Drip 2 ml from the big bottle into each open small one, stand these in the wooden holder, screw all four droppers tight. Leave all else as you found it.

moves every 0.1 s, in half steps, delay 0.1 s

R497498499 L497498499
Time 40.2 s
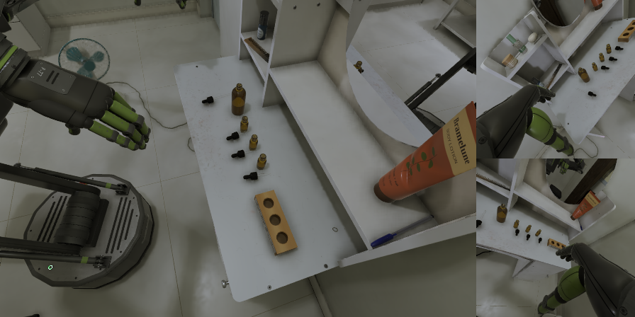C559 R448582313499600500600501498096t515488623i521606624m504606625r487607622l472604602e412549239 L451581422500600499400500501096t515512623i521394624m504394625r487393622l472396602e376578455

B503497503
B512490510
B524481519
B535474527
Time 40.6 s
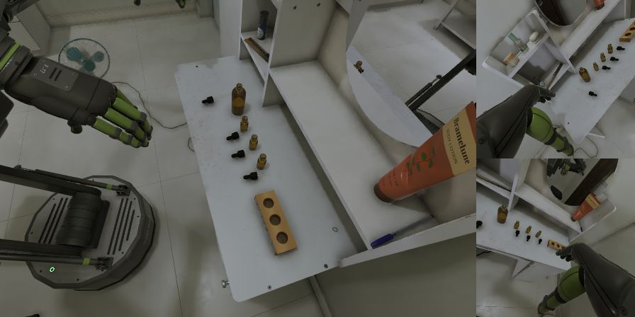C559 R452581313500600500600500501096t515488623i521606624m504606625r487607622l472604602e419549237 L452581422501600499400501498096t515512623i521394624m504394625r487393622l472396602e377578452

B542468533
B545466537
L500498500 B545466536
B541469533
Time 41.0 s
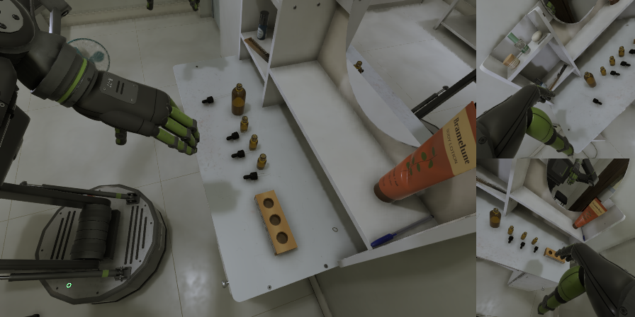C559 R474582310499600500599501512096t515488623i521606624m504606625r487607622l472604602e448549232 L462581418500600500401500487096t515512623i521394624m504394625r487393622l472396602e383578441

B532476526
B522484518
B510492508
B504492502
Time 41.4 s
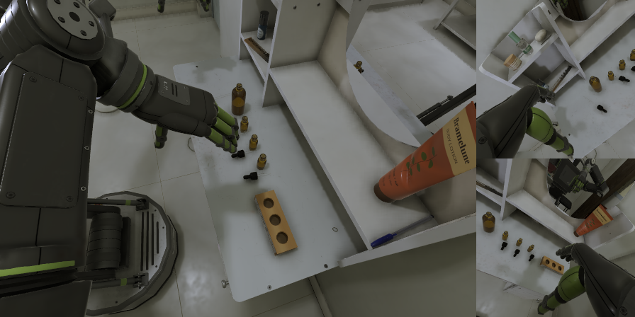C559 R485582310499600500598501517096t515488623i521606624m504606625r487607622l472604602e463549231 L468581417500600500402500481096t515512623i521394624m504394625r487393622l472396602e385578436

B505481500
B509466500
B513455500
B515450499
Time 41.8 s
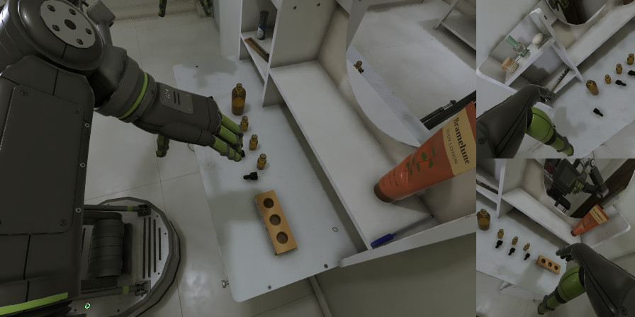C559 R488581302500600500598501517096t515488623i521606624m504606625r487607622l472604602e467549224 L470581409501600499402501481096t515512623i521394624m504394625r487393622l472396602e390578428

B515451500
B512459500
B509472501
B504487500
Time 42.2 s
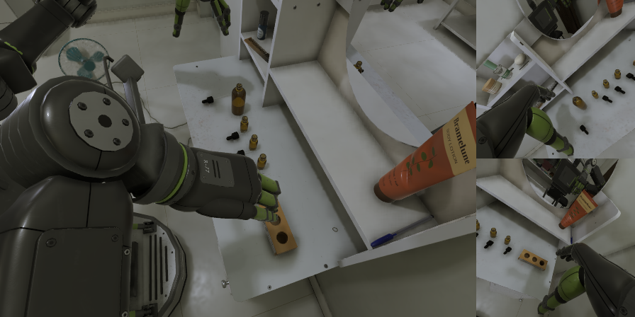C559 R499582280499600501598501517096t515488623i521606624m504606625r487607622l472604602e478549202 L482581388500600500402500481096t515512623i521394624m504394625r487393622l472396602e400578407

hold
hold
hold
hold
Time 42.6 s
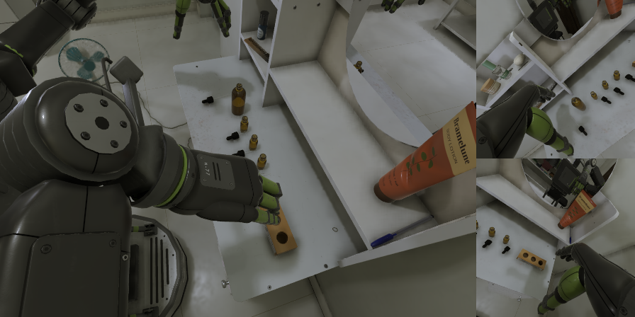C559 R499581282499600500598501517096t515488623i521606624m504606625r487607622l472604602e478549202 L481581389501600499402501481096t515512623i521394624m504394625r487393622l472396602e401578406

R503500490
hold
hold
hold
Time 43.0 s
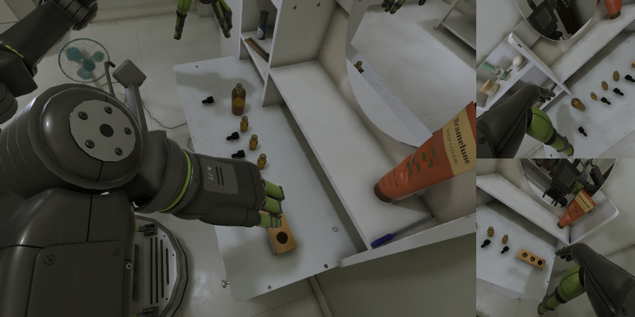C559 R499582281499600500598501517096t515488623i521606624m504606625r487607622l472604602e478549201 L482581388500600500402500482096t515512623i521394624m504394625r487393622l472396602e401578406

hold
Li499500500m500513500r500505501
Li496500500m500539491r500528499l501515506
Li495500500m501555468r501559478l505546502
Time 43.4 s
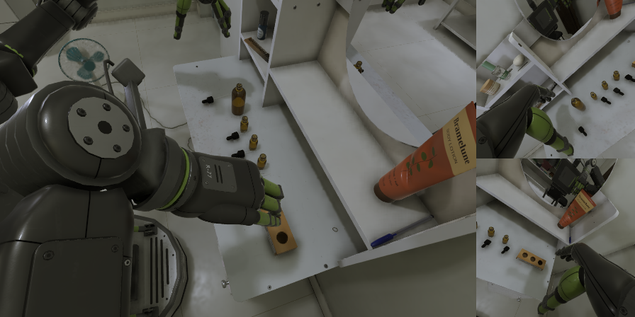C559 R499582281499600500598501517096t515488623i521606624m504606625r487607622l472604602e478549201 L482581388500600499402500482093t515512623i519395624m504413624r487404623l472400604e401578406

R499498496 Li496500500m502544454r502557452l507562477
Lm502520462r503531449l505544453
Lr501506469l502515461
Ll500500480
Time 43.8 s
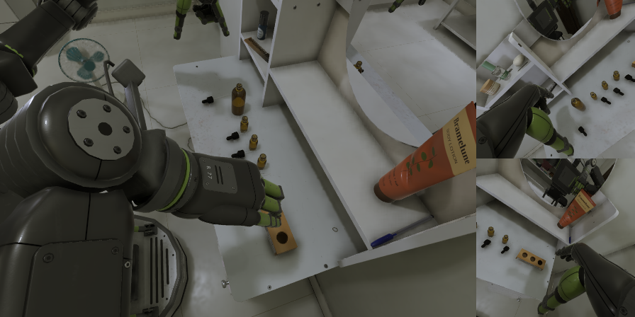C559 R499582281499600500598501517096t515488623i521606624m504606625r487607622l472604602e478549201 L482581388501600499402500482071t515512623i516395624m506456576r490460569l478462566e401578406

hold
Lm500500499l501500498
Ri498500500m500487500r500495501 Ll501500499
Ri496500500m500461491r500472499l501485506
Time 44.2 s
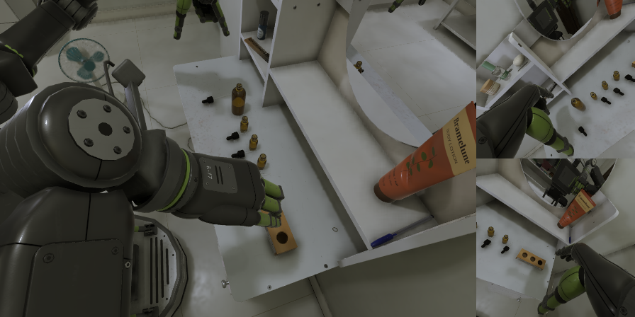C559 R499582281499600500598501517096t515488623i521606624m504606625r487607622l472604602e478549201 L482581388501600499402500482072t515512623i516395624m506456574r490460566l478461560e401578406

Ri495500500m501444468r501441477l505454502
Rm502456454r502443452l507438477
Ri498500500m502480462r504470449l505456453
Rl502485461
